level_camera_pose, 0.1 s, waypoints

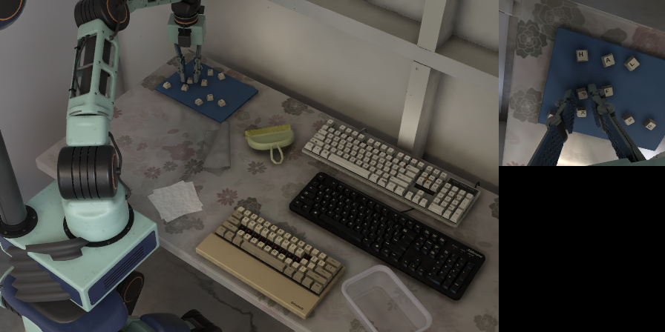R -164 1298 1651, 0 100 0, 100 0 -10, 23. Base. Camera 1332, 0 71 70, 100 0 0
R459824663500600500600500490023 B500500500

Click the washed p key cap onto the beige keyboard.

R459824663500600500600500490000 B500501500
